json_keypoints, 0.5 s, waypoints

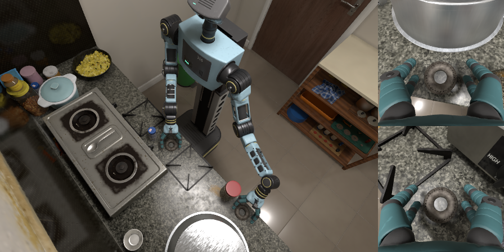R 402 150 877, 41 49 -76, 76 -65 -1, 85, tips 19 -51 131, 19 50 131, -19 50 131, -19 -51 131. L 362 681 887, 67 11 -73, 17 -99 0, 93, tips 19 55 131, 19 -54 131, -19 -54 131, -19 54 131. Base. Camera 699 511 2038, -35 -29 -89, -74 67 7
{"right": {"points": [351.8, 90.8, 968.8, 361.7, 184.0, 877.4, 441.4, 115.9, 876.7], "thumb": [19.0, -50.8, 131.2], "index": [18.6, 50.2, 131.3], "middle": [-18.6, 50.3, 131.1], "ring": [-18.6, -50.6, 131.2]}, "left": {"points": [281.5, 667.3, 974.6, 371.5, 625.4, 886.7, 352.6, 736.5, 886.7], "thumb": [18.9, 54.7, 131.2], "index": [18.6, -54.2, 131.5], "middle": [-18.6, -54.1, 131.0], "ring": [-18.6, 54.2, 131.2]}, "base": [0.0, 0.0, 0.000]}

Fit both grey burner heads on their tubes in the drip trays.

{"right": {"points": [352.9, 92.1, 962.6, 362.8, 185.8, 871.4, 443.0, 117.2, 870.7], "thumb": [18.9, -51.1, 131.2], "index": [18.6, 50.8, 131.2], "middle": [-18.6, 50.8, 131.0], "ring": [-18.6, -51.2, 131.1]}, "left": {"points": [288.5, 669.2, 958.6, 378.3, 626.6, 870.5, 359.9, 738.8, 870.9], "thumb": [18.8, 55.1, 131.2], "index": [18.6, -55.0, 131.2], "middle": [-18.6, -54.8, 130.9], "ring": [-18.6, 54.8, 131.1]}, "base": [0.3, -0.5, 0.000]}
